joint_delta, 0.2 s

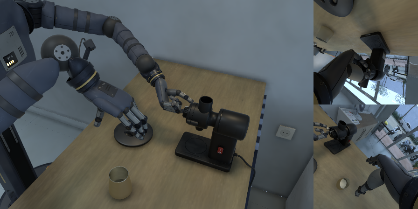R joints 77 53 -54 108 -119 92 -134, 569 -253 287, 0 0 -100, 100 0 0, 96, tips 15 -12 123, 21 106 124, 4 106 125, -13 107 122, -28 104 102. L joints 72 28 -85 81 46 -24 -99, 731 19 165, 97 -25 0, 16 65 74, 6, tips 15 -32 124, 16 -62 125, 7 -43 74, -10 -40 66, -21 -39 59. Torso joints 731. Base. Camera 730 -697 717, -12 78 -61, 99 16 1

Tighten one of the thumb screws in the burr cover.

R500500500499500499499500 L498499502499499502502497t499500500i500504500m500500500r500500499l501500500 B500500500
